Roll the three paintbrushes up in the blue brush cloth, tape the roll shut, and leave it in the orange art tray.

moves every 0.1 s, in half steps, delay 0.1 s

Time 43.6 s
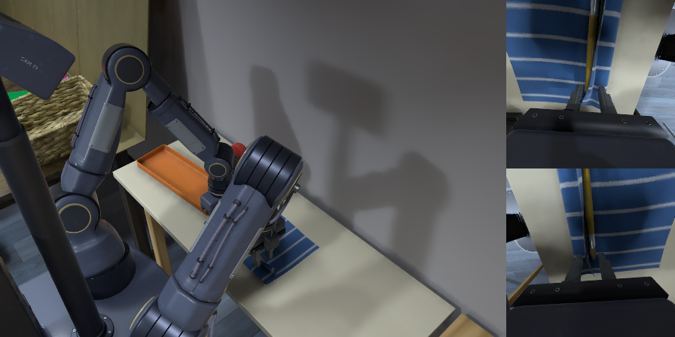C541 R512748449500600500579500561030e511630398 L487748481500600500421500439030e439628484

R579472563 L579472563
R584478565 L583480567
R575490559 L577490560
R563500548 L560500548
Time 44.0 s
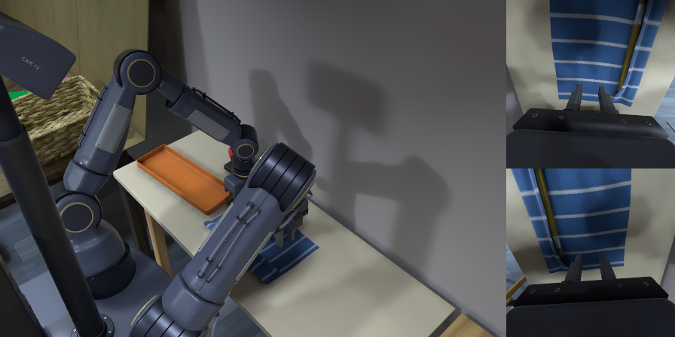C541 R530743463499600500579501561030e517637402 L506743495500600499421499439030e445635489

R533502527 L533502527
R511500509 L511500509
hold
hold
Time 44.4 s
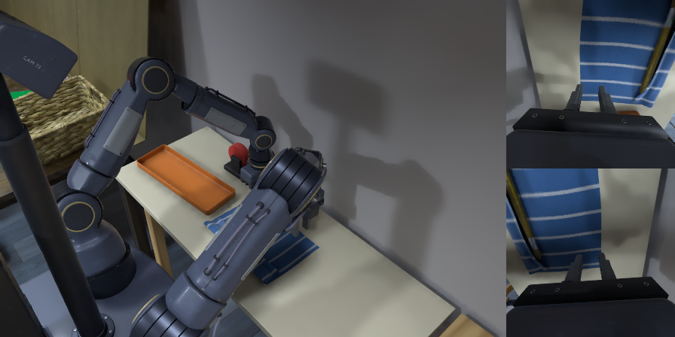C541 R535743467499600500579501561030e519641404 L510743499500600499421499439030e447638490

R500518500 L499518499
R500536500 L499536499
R499540499 L497540500
R499528499 L497528500
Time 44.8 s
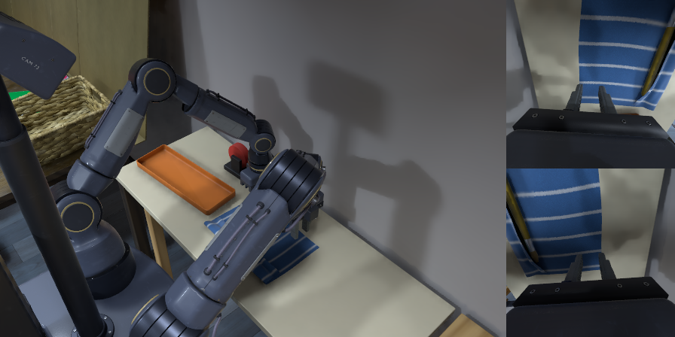C541 R535748467500600500579500561030e520643406 L510748499500600500421500438030e450641491

R499524499 L499522499
R499522499 L499522499
R499514499 L499516499
R499504499 L499504499
